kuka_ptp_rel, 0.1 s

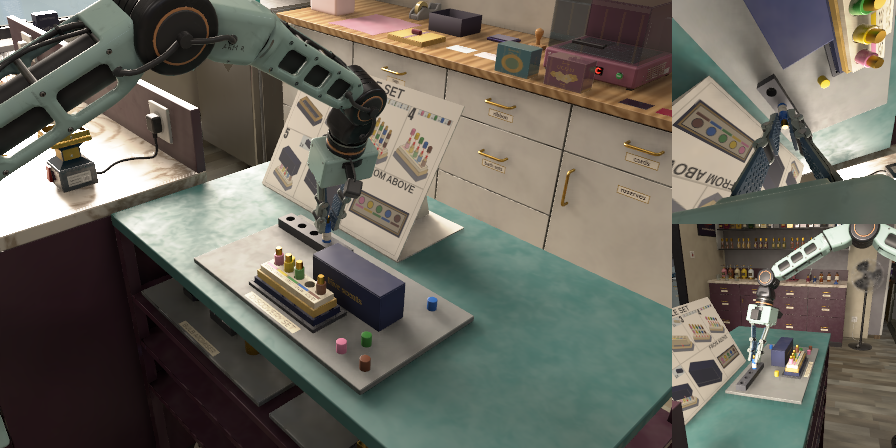R joints 6 58 17 66 7 52 -81, 680 130 78, 7 35 -93, -98 18 0, 14. Torso joints 421. Camera 90 -673 645, 52 69 -50, 80 -60 1

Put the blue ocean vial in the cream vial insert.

PTP_REL {A1 0.28, A2 -1.78, A3 0.18, A4 0.30, A5 0.05, A6 1.44, A7 0.40}
GRIP(7.7)
